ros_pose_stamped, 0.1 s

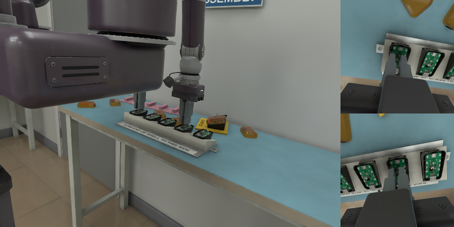R 416 -72 68, -1 0 -100, 0 -100 0, 8. L 416 144 66, 1 0 -100, -1 -100 0, 10. Base. Camera -181 -448 302, 77 57 -30, 61 -79 8
right_pose: {position: {x: 0.4162, y: -0.0718, z: 0.0677}, orientation: {x: 1.000, y: 0.002, z: -0.003, w: 0.001}}
right_gripper: {position: 0.0080}
left_pose: {position: {x: 0.4159, y: 0.1444, z: 0.0663}, orientation: {x: 1.000, y: -0.005, z: 0.006, w: 0.001}}
left_gripper: {position: 0.0100}
base: {forward: 0.0000, left: 0.0000, turn_left: 0.000}

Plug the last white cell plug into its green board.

right_pose: {position: {x: 0.4164, y: -0.0723, z: 0.0669}, orientation: {x: 1.000, y: 0.002, z: -0.003, w: 0.001}}
right_gripper: {position: 0.0090}
left_pose: {position: {x: 0.4161, y: 0.1438, z: 0.0655}, orientation: {x: 1.000, y: -0.005, z: 0.006, w: 0.001}}
base: {forward: -0.0001, left: 0.0000, turn_left: 0.000}
